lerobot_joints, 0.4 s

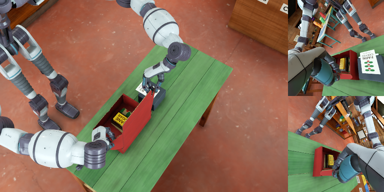R joints 91 32 -62 61 111 -97 -123, 819 -165 235, 25 34 -91, -82 58 -1, 0, tips 21 46 152, 29 63 152, 5 69 154. L joints 99 36 -79 62 123 -89 -126, 818 178 234, 25 -32 -91, 80 60 1, 0, tips 22 -47 153, 33 -62 153, 6 -69 155. Torso joints 507. Base. Camera 1234 -491 1565, -28 40 -87, 81 58 0
{"right_j1.pos": 90.9, "right_j2.pos": 31.8, "right_j3.pos": -61.5, "right_j4.pos": 61.2, "right_j5.pos": 110.7, "right_j6.pos": -96.9, "right_j7.pos": -123.5, "right_grip.pos": 0, "right_thumb_x.pos": 21.4, "right_thumb_y.pos": 46.4, "right_thumb_z.pos": 151.8, "right_index_x.pos": 29.2, "right_index_y.pos": 62.7, "right_index_z.pos": 152.4, "right_middle_x.pos": 5.0, "right_middle_y.pos": 68.5, "right_middle_z.pos": 154.3, "left_j1.pos": 99.3, "left_j2.pos": 35.6, "left_j3.pos": -79.5, "left_j4.pos": 61.9, "left_j5.pos": 123.1, "left_j6.pos": -89.5, "left_j7.pos": -126.3, "left_grip.pos": 0, "left_thumb_x.pos": 22.0, "left_thumb_y.pos": -46.9, "left_thumb_z.pos": 152.5, "left_index_x.pos": 33.5, "left_index_y.pos": -62.0, "left_index_z.pos": 152.9, "left_middle_x.pos": 6.0, "left_middle_y.pos": -69.2, "left_middle_z.pos": 155.1, "t1.pos": 506.5, "forward.pos": 0.0, "left.pos": 0.0, "turn_left.pos": 0.0}

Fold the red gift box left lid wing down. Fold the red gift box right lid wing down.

{"right_j1.pos": 86.6, "right_j2.pos": 38.8, "right_j3.pos": -59.8, "right_j4.pos": 76.4, "right_j5.pos": 108.6, "right_j6.pos": -81.9, "right_j7.pos": -104.1, "right_grip.pos": 0, "right_thumb_x.pos": 24.8, "right_thumb_y.pos": 71.9, "right_thumb_z.pos": 141.1, "right_index_x.pos": 28.7, "right_index_y.pos": 48.5, "right_index_z.pos": 145.5, "right_middle_x.pos": 6.1, "right_middle_y.pos": 57.4, "right_middle_z.pos": 149.0, "left_j1.pos": 97.9, "left_j2.pos": 42.9, "left_j3.pos": -79.7, "left_j4.pos": 76.7, "left_j5.pos": 121.1, "left_j6.pos": -72.9, "left_j7.pos": -107.3, "left_grip.pos": 0, "left_thumb_x.pos": 25.6, "left_thumb_y.pos": -74.9, "left_thumb_z.pos": 140.2, "left_index_x.pos": 29.3, "left_index_y.pos": -47.5, "left_index_z.pos": 145.9, "left_middle_x.pos": 6.5, "left_middle_y.pos": -57.0, "left_middle_z.pos": 149.2, "t1.pos": 506.2, "forward.pos": 0.1, "left.pos": 0.0, "turn_left.pos": 0.0}
